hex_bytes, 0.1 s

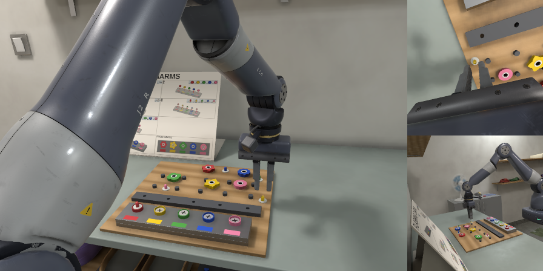R 124 361 597, 0 100 0, -96 0 27, 17. Base. Camera 417, -2 36 93, 100 5 0

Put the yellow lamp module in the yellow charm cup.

801802844800800800D89800800800
